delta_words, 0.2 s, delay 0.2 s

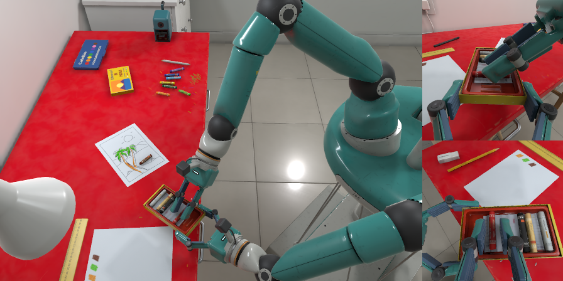R -74 761 414, -44 68 -59, -80 0 60, 21. L -52 785 393, -79 18 59, 60 0 80, 78. Camera 843, 0 76 64, 100 0 0

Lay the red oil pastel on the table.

R right 1 down 1 close 13 L right 0 tipaway 0 close 6
